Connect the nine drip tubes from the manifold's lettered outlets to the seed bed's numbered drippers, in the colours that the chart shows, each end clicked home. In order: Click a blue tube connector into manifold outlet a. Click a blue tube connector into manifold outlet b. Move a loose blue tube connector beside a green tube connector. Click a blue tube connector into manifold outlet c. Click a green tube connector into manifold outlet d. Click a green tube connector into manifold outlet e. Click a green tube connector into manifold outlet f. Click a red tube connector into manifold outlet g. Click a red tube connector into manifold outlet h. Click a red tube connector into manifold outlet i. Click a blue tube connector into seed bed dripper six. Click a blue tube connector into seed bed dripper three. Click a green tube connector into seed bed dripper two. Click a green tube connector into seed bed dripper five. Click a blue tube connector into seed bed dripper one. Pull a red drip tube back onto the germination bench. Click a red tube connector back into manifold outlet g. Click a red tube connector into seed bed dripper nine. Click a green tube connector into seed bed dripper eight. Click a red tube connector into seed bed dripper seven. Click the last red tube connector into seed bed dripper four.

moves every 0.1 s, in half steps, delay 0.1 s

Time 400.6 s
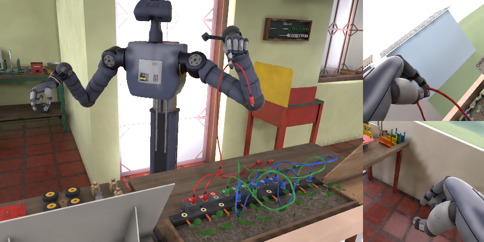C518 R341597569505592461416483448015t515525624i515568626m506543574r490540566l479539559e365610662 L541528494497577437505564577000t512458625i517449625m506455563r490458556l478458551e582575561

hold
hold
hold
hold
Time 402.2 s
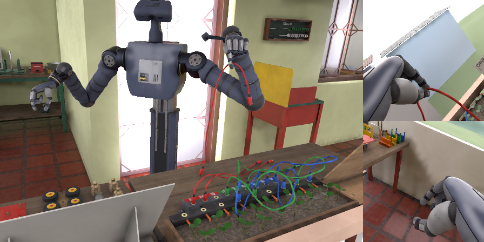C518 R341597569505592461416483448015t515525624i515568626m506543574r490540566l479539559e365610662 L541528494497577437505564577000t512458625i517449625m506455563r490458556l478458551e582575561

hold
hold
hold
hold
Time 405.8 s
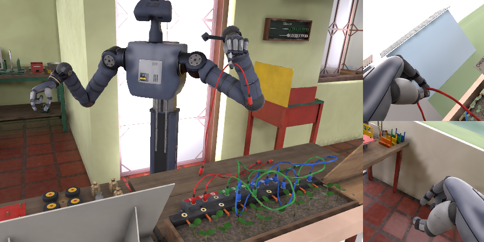C518 R341597569505592461416483448015t515525624i515568626m506543574r490540566l479539559e365610662 L541528494497577437505564577000t512458625i517449625m506455563r490458556l478458551e582575561

hold
hold
hold
hold
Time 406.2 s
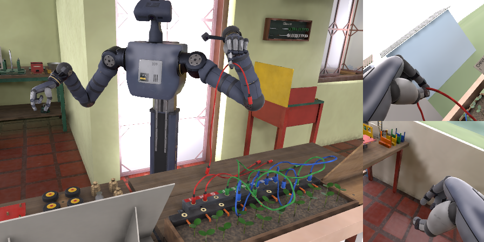C518 R341597569505592461416483448015t515525624i515568626m506543574r490540566l479539559e365610662 L541528494497577437505564577000t512458625i517449625m506455563r490458556l478458551e582575561

hold
hold
hold
hold
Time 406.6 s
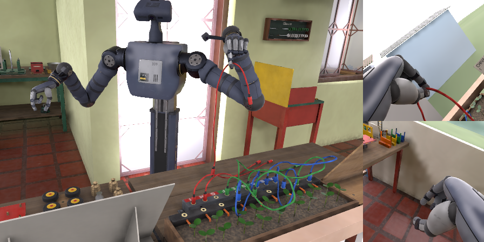C518 R341597569505592461416483448015t515525624i515568626m506543574r490540566l479539559e365610662 L541528494497577437505564577000t512458625i517449625m506455563r490458556l478458551e582575561

hold
hold
hold
hold
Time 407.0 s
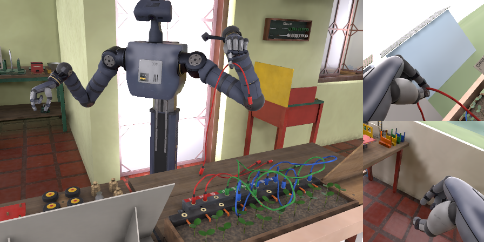C518 R341597569505592461416483448015t515525624i515568626m506543574r490540566l479539559e365610662 L541528494497577437505564577000t512458625i517449625m506455563r490458556l478458551e582575561

hold
hold
hold
hold
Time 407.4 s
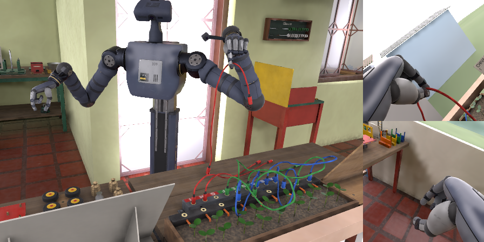C518 R341597569505592461416483448015t515525624i515568626m506543574r490540566l479539559e365610662 L541528494497577437505564577000t512458625i517449625m506455563r490458556l478458551e582575561

hold
hold
hold
hold
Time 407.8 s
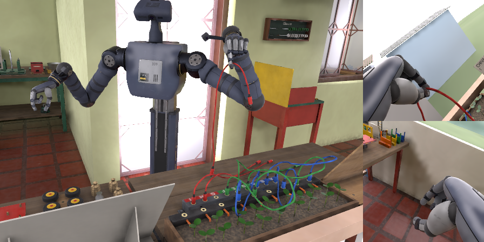C518 R341597569505592461416483448015t515525624i515568626m506543574r490540566l479539559e365610662 L541528494497577437505564577000t512458625i517449625m506455563r490458556l478458551e582575561

hold
hold
hold
hold
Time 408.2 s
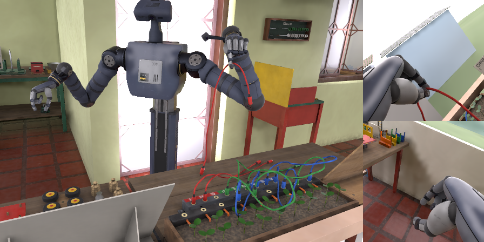C518 R341597569505592461416483448015t515525624i515568626m506543574r490540566l479539559e365610662 L541528494497577437505564577000t512458625i517449625m506455563r490458556l478458551e582575561

hold
hold
hold
hold
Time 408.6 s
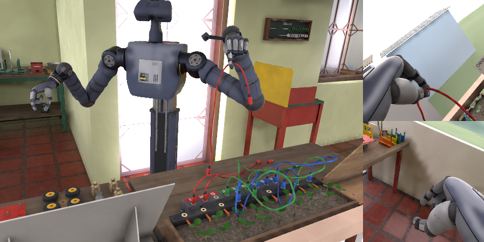C518 R341597569505592461416483448015t515525624i515568626m506543574r490540566l479539559e365610662 L541528494497577437505564577000t512458625i517449625m506455563r490458556l478458551e582575561

hold
hold
hold
L507498504
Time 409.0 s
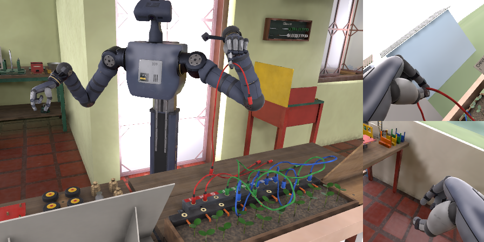C518 R341597569505592461416483448015t515525624i515568626m506543574r490540566l479539559e365610662 L541528494497577437505564577000t512458625i517449625m506455563r490458556l478458551e582575561

L517498510
L531500515500498500500
L541500520501496498500
L550502526501496496500
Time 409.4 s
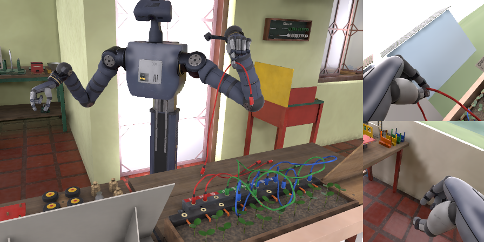C518 R341597569505592461416483448015t515525624i515568626m506543574r490540566l479539559e365610662 L545528496497577436505564577000t512458625i517449625m506455563r490458556l478458551e582577562

L560502530501496496500
L568504532500496494500
L575504534500494494500
L578506535500494494500
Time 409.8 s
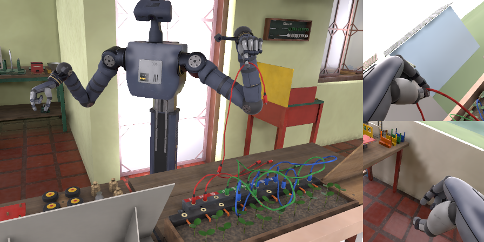C518 R341597569505592461416483448015t515525624i515568626m506543574r490540566l479539559e365610662 L558528502502577436505563577000t512458625i517449625m506455563r490458556l478458551e581581565

L575508534500494492500
L572518531501490489500
L569528527501484489500
L564542522504480491500
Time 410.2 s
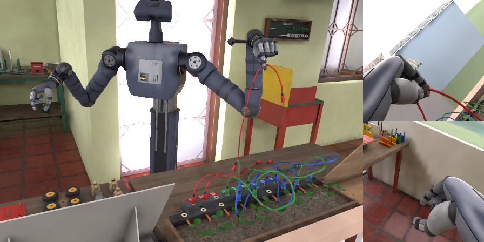C518 R341597569505592461416483448015t515525624i515568626m506543574r490540566l479539559e365610662 L575531509509577437504563577000t512458625i517449625m506455563r490458556l478458551e580587568

L559550520508478490500
L557554520508476490500
L558552522508478490500
L559548526508480492500
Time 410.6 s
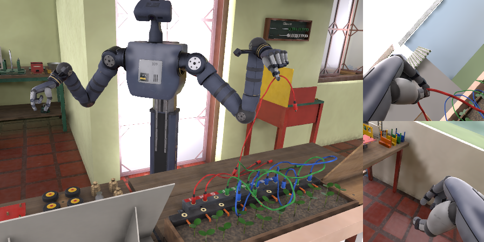C518 R341597569505592461416483448015t515525624i515568626m506543574r490540566l479539559e365610662 L589541514525578442496560580000t512458625i517449625m506455563r490458556l478458551e576596574

L560546530508482492500
L560544532508484492500
L562544531508486492500
L564542533508486492500
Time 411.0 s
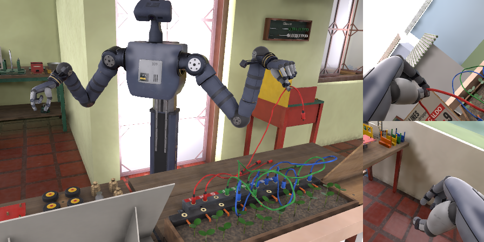C518 R341597569505592461416483448015t515525624i515568626m506543574r490540566l479539559e365610662 L603552521537579451489556582000t512458625i517449625m506455563r490458556l478458551e573603581

L564542533508486492500
L562542531508486492500
L562542531508486492500
L562544531509486494500
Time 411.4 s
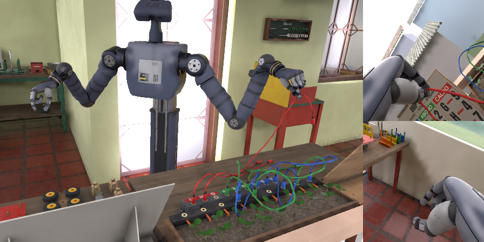C518 R341597569505592461416483448015t515525624i515568626m506543574r490540566l479539559e365610662 L618561528546579460483552584000t512458625i517449625m506455563r490458556l478458551e570607587

L562544531509486494500
L562546531511488493500
L560548530510488491500
L559550528510486491500
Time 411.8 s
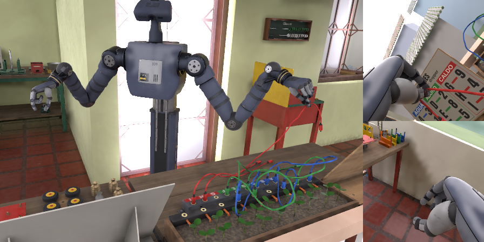C518 R341597569505592461416483448015t515525624i515568626m506543574r490540566l479539559e365610662 L632571536554579470478547585000t512457625i517449625m506455563r490458556l478458551e568611593

L557552526513486493500
L557554526513486494500
L559556526513486494500
L557558526514486492500
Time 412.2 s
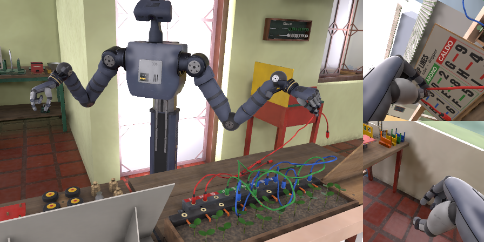C518 R341597569505592461416483448015t515525624i515568626m506543574r490540566l479539559e365610662 L645583542560578483471541587000t512457625i517449625m506455563r490458556l478458551e566613598

L554558525514486492500
L552558524513488494500
L551558522515488494500
L551560522515488496500
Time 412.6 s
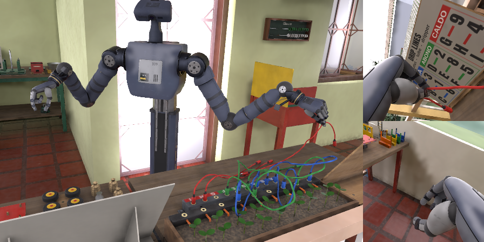C518 R341597569505592461416483448015t515525624i515568626m506543574r490540566l479539559e365610662 L658596548564576498464533587000t512457625i517449625m506455563r490458556l478458551e565614601

L551562522515488496500e501500498
L547560521515490496500
L542556518515490496500
L535546516514492496500
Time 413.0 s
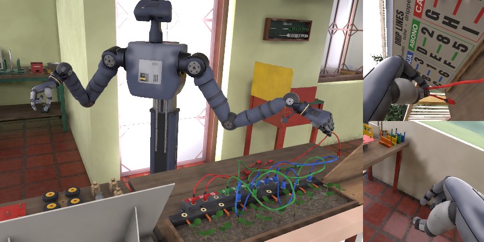C518 R341597569505592461416483448015t515525624i515568626m506543574r490540566l479539559e365610662 L669610554566574512457523587000t512457625i517449625m506455563r490458556l478458551e566614601

L528538511510494497500
L519526508508496498500
L512518505
L505508503502498499500
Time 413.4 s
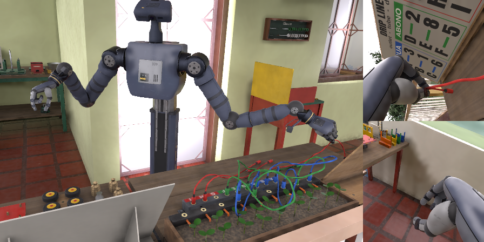C518 R341597569505592461416483448015t515525624i515568626m506543574r490540566l479539559e365610662 L676618557566572522453517587000t512457625i517449625m506455563r490458556l478458551e567613601

hold
L500498500
hold
hold
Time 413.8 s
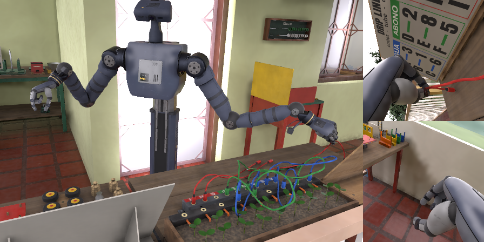C518 R341597569505592461416483448015t515525624i515568626m506543574r490540566l479539559e365610662 L676619557566571523453516587000t512457625i517449625m506455563r490458556l478458551e568612601

hold
hold
hold
hold
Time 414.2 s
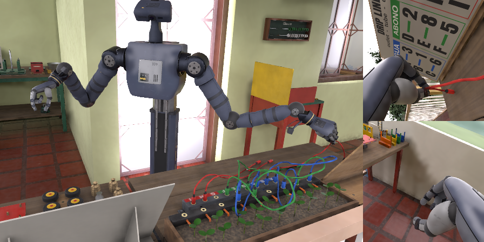C518 R341597569505592461416483448015t515525624i515568626m506543574r490540566l479539559e365610662 L676619557566571523453516587000t512457625i517449625m506455563r490458556l478458551e568612601

hold
hold
hold
hold
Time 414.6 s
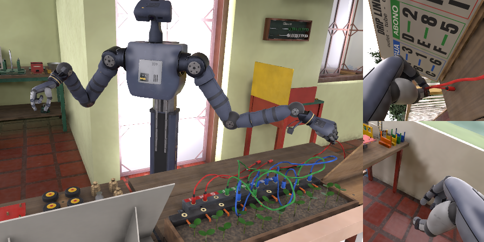C518 R341597569505592461416483448015t515525624i515568626m506543574r490540566l479539559e365610662 L676619557566571523453516587000t512457625i517449625m506455563r490458556l478458551e568612601

hold
hold
hold
hold
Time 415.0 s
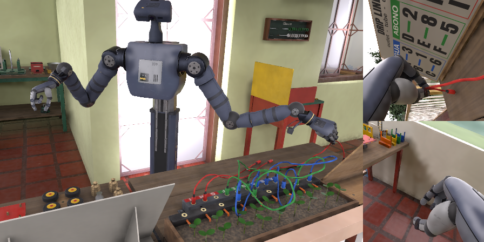C518 R341597569505592461416483448015t515525624i515568626m506543574r490540566l479539559e365610662 L676619557566571523453516587000t512457625i517449625m506455563r490458556l478458551e568612601

hold
L500500500
hold
hold
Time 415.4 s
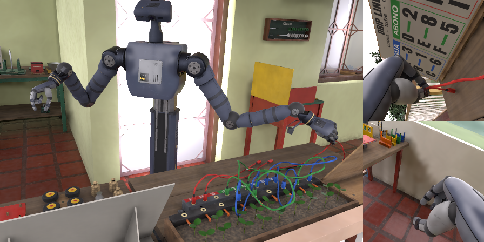C518 R341597569505592461416483448015t515525624i515568626m506543574r490540566l479539559e365610662 L676619557566571523453516587000t512457625i517449625m506455563r490458556l478458551e568612601

hold
hold
L495506497
L488516495502500499500
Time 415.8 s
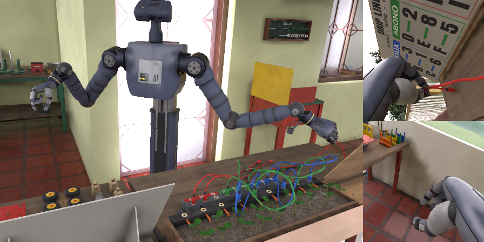C518 R341597569505592461416483448015t515525624i515568626m506543574r490540566l479539559e365610662 L676620557566571523453516587000t512457625i517449625m506455563r490458556l478458551e568612601

L483526490504500501500
L478536487505500503500
L476546488507500504500
L476550488507500504500
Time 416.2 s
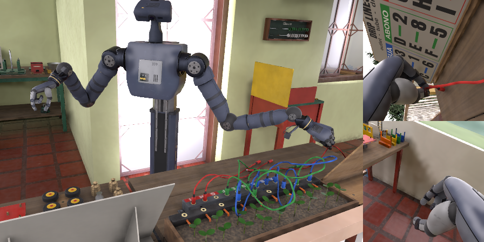C518 R341597569505592461416483448015t515525624i515568626m506543574r490540566l479539559e365610662 L672626555565571525452513587000t512457625i517449625m506455563r490458556l478458551e564615600

L478554487505500503500
L483556490505500503500
L488554495e481510492
L493546498499500502500e486508493
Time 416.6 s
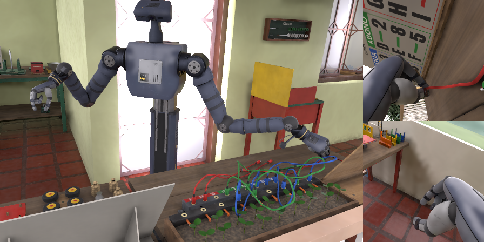C518 R341597569505592461416483448015t515525624i515568626m506543574r490540566l479539559e365610662 L668638553564572529452507588000t512457625i517449625m506455563r490458556l478458551e560617599

L496536499
L498524501t504487495
L500512500t504493497i501504498m500500502r500500502l500500501
Lt503505499i499494500m500502504r500502506l501502505
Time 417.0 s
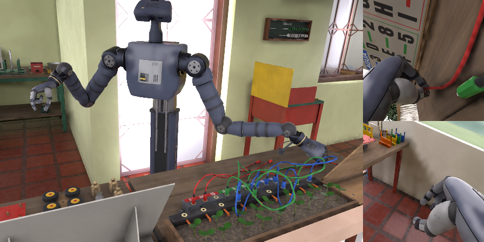C518 R341597569505592461416483448015t515525624i515568626m506543574r490540566l479539559e365610662 L667645553563573528452508587000t512457625i517449625m506455563r490458556l478458551e558618598

Lt503512500i498488501m500501507
Lt503514500i498486501m500501505r500501507l501502506
hold
Lt500504500i499496500m500500502r500500502
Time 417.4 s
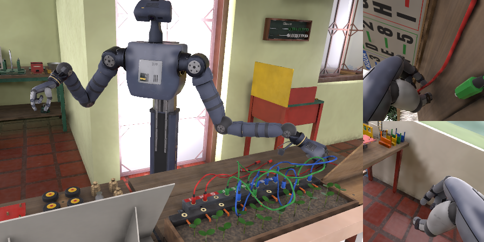C518 R341597569505592461416483448015t515525624i515568626m506543574r490540566l479539559e365610662 L667646553563573528452508587007t515469624i515437625m506456570r490460564l479461557e558618598

Li500499500m500500502r500500502l500500501
Lt500504500i500496500m500500502l500500501
Lt500511500i500490500m500500502
Lm500500502
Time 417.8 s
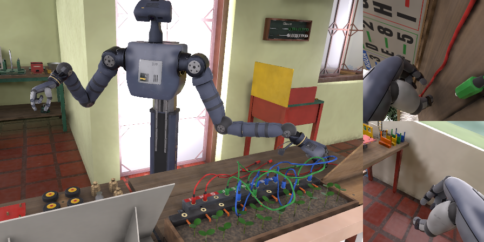C518 R341597569505592461416483448015t515525624i515568626m506543574r490540566l479539559e365610662 L667645553563573528452508587013t515473624i515433625m507456572r490460566l479461559e558618598

Lm500500502
hold
Li500499500
L500498500
L507486504
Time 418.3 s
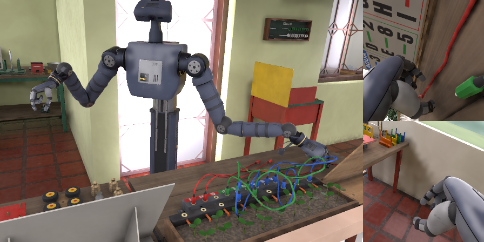C518 R341597569505592461416483448015t515525624i515568626m506543574r490540566l479539559e365610662 L667645553563573528452508587026t515482624i515425625m507457574r490459566l479461560e558618598

L519472509
L538456519
L548450525501500502500
L534466518
